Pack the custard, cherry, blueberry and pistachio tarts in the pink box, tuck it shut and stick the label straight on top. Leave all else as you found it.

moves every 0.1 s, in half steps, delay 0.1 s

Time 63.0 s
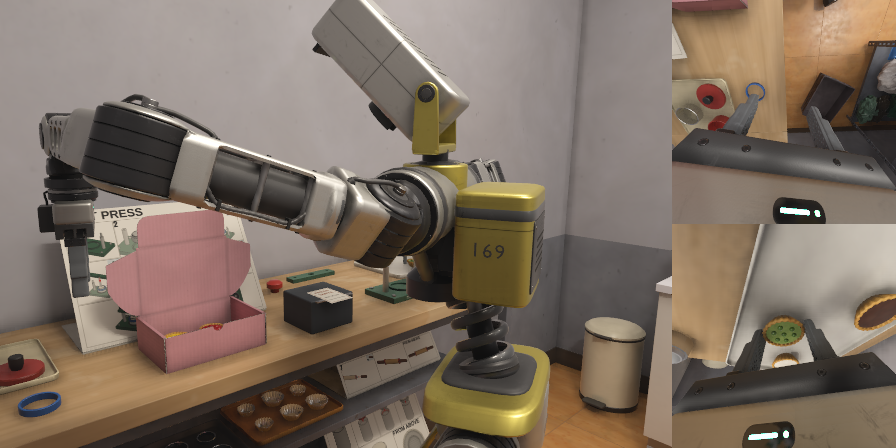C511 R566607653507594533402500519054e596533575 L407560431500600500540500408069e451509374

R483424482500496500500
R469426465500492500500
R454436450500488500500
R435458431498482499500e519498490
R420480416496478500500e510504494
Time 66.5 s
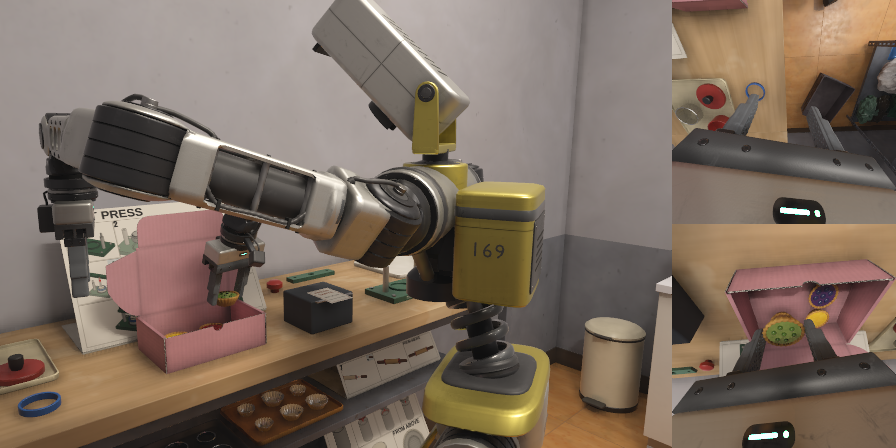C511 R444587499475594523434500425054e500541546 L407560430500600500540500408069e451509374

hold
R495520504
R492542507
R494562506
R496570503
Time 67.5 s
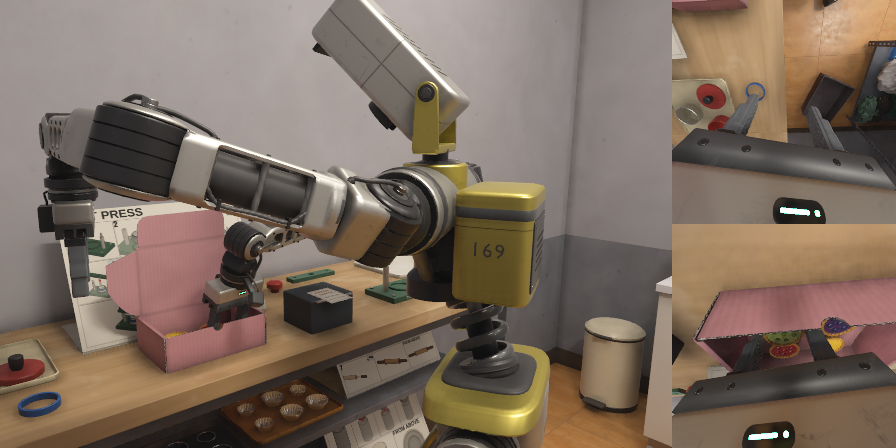C511 R443608500474594523434500425054e501551545 L407560430500600500540500408069e451509374

hold
hold
hold
R500500500500500500514
hold
hold
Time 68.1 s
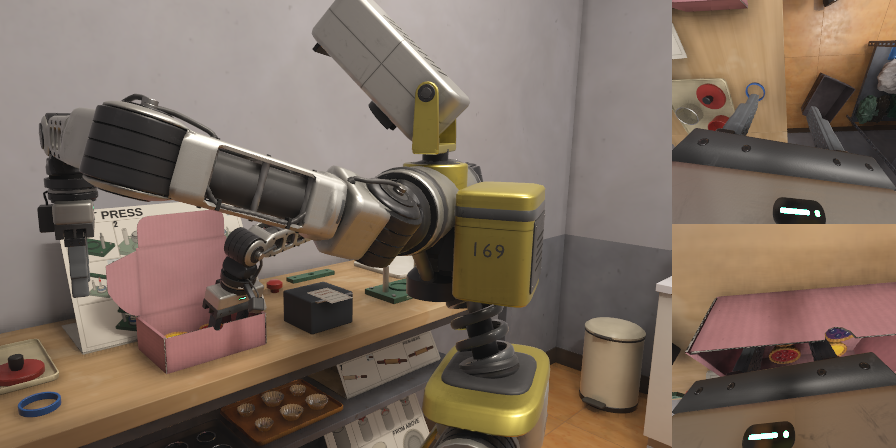C511 R443610500474594523434500425066e501552545 L407560430500600500540500408069e451509374

hold
R500488500
R500470500
R500446500
R502428501
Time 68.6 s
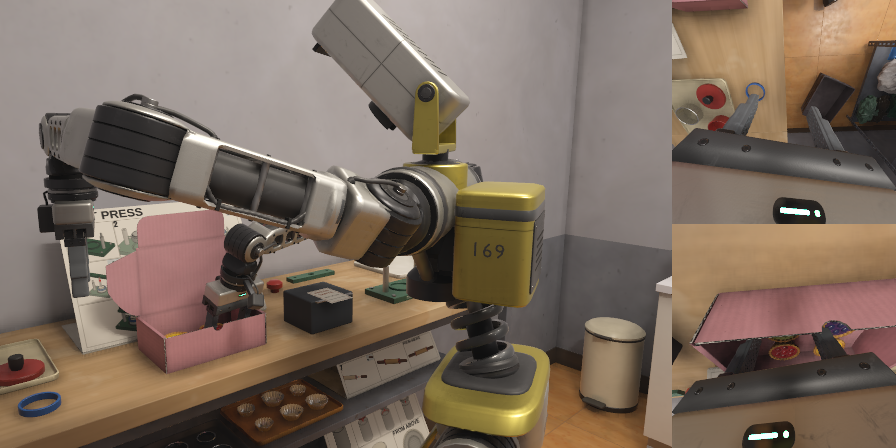C511 R443605500474594523434500425068e501548545 L407560430500600500540500408069e451509374

R505416496
R509416487
R520420472
R534426457e487444486
R538438455e488432484 Le501502498
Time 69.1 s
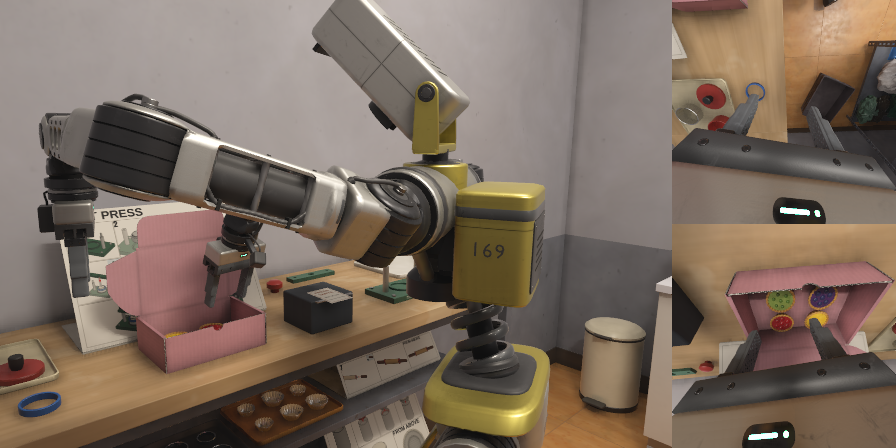C511 R445586497474594522434500425068e499539545 L407561430500600500540500408069e451509374

R532454463e493444487
R520474476500500500500
R508490489
R502498496
hold
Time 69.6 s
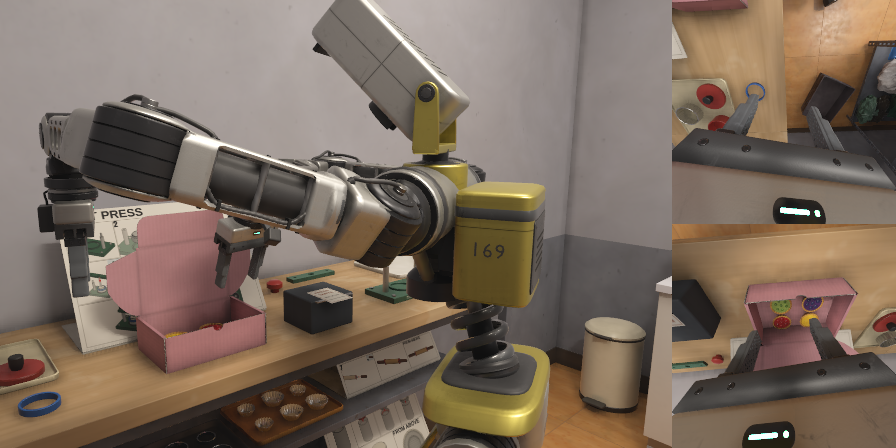C511 R452575489474594523434500424068e497528542 L407560430500600500540500408069e451509374

hold
B499500496
B495500484
B490500468
L501498503 B486501452
R503500504 B483501441
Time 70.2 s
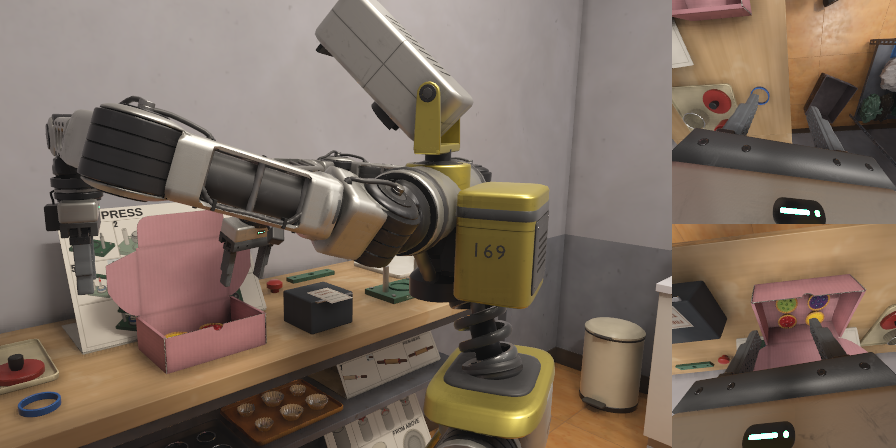C511 R457575494476594524430500429068e508528544 L408561438500600500534500406069e448509381

R501500503 L501500503 B480501434
B480501433
B481501436
B484501444
B487501456
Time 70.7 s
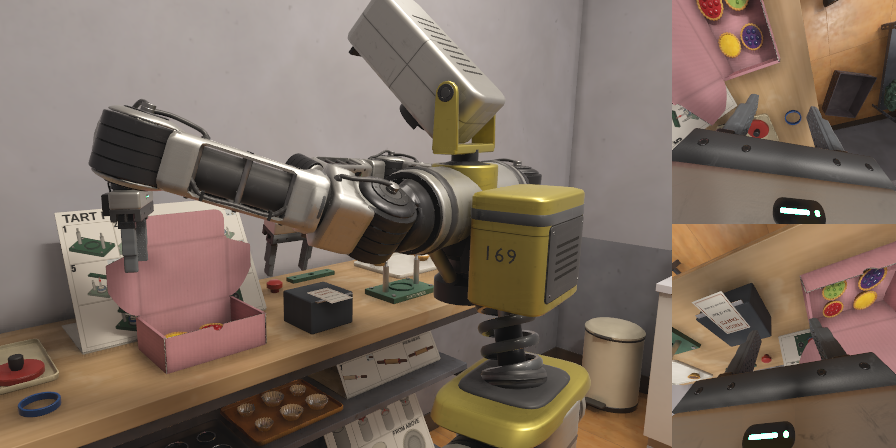C511 R477575508481594529416500446068e534528546 L417560465500600500513500401069e443509398

B492500471
R498500499 B496500488
R496500498 L496502498
hold
L499500497
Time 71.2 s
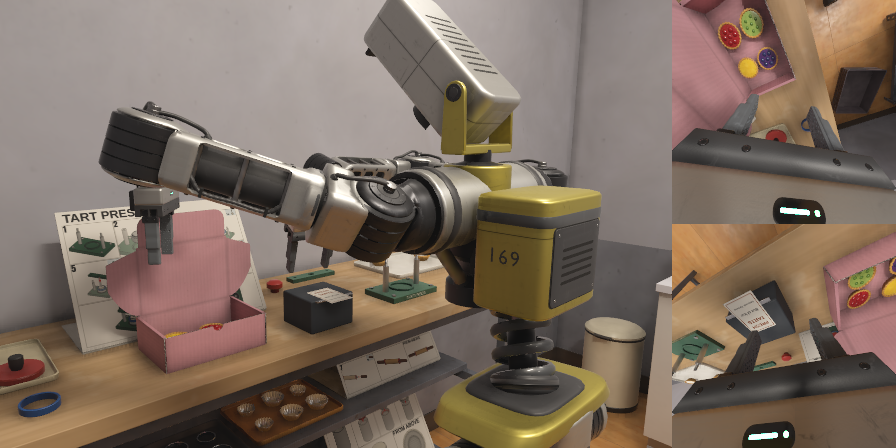C511 R485575512484594531411500454068e546528545 L421561474500600500504500400069e441509405

hold
R502500501
hold
hold
hold
R502494505494508503468e510488507 L493498492501496498468
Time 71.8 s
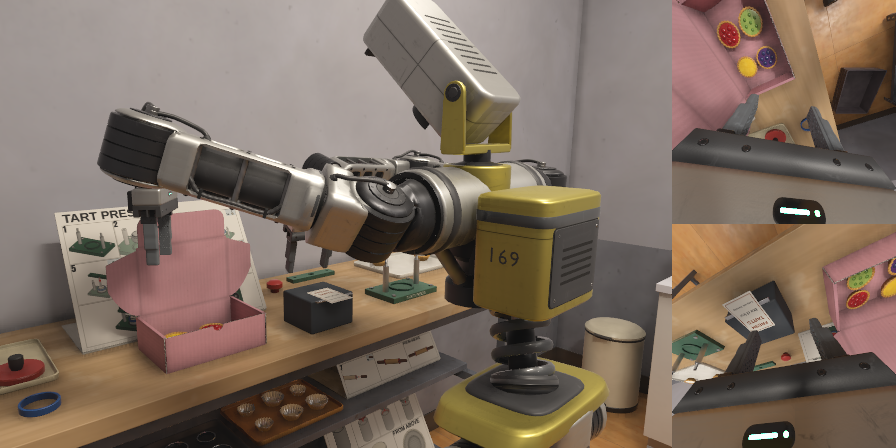C511 R485575512484594531411500454068e546528545 L421560474500600500504500400069e441509405

R504488514487520507500e521480516 L484496480501490498500
R508480523477532513500e534486525 L474494468502484496500
R510474528469540515500e544502533 L464492458503480495500
R507468533464546517500 L455490448504474493500
R501468532462550516500 L446488448504468493500
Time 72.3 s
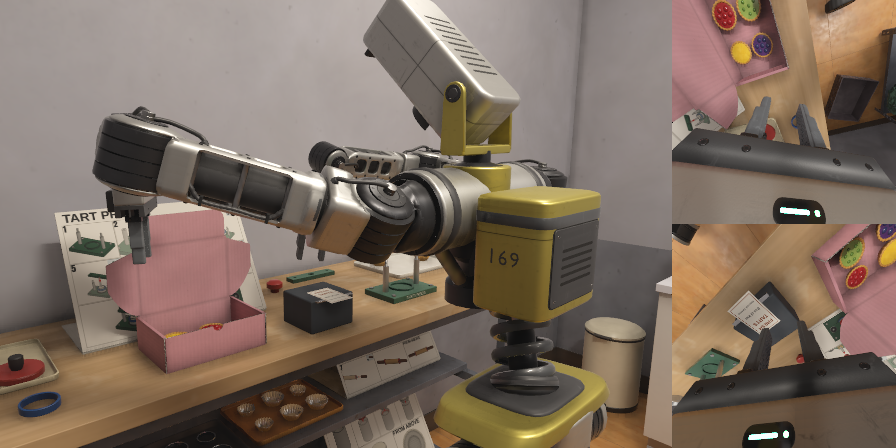C511 R487569518480597514403482485036e556527552 L413559465504600503520502402037e442512399

R491472534462550516500 L441488475504464493500
R481474535461550513500 L441486512503462490500
R467478537460550510500 L453490550503466490500
R451482537459550508500 L463492573502470492500
R432486534459548505500 L468498580501474494500
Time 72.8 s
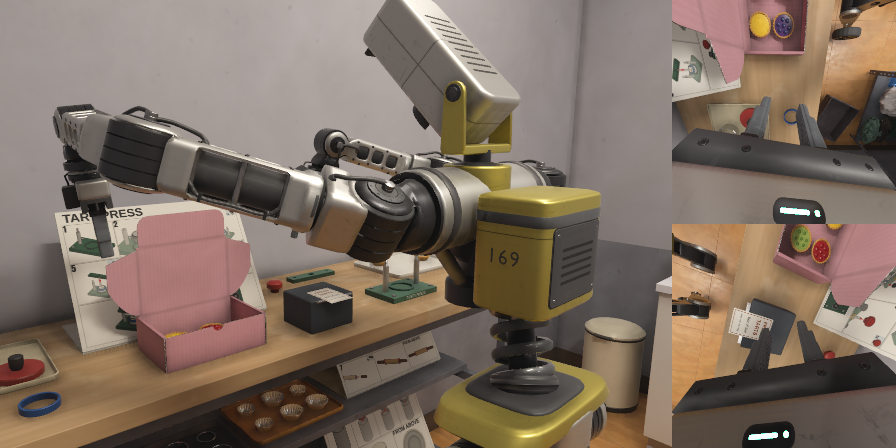C511 R481563527471595492409475534036e562530556 L401556468511599508548502412037e441511406

R417492535458548502500 L471502582502478496500
R409498537459546501500 L474508573502484496500
R410504540462542500500 L478512561501488498500
R426512535470530500500 L482514545501492498500
R447516526484518500500 L490510531501494498500
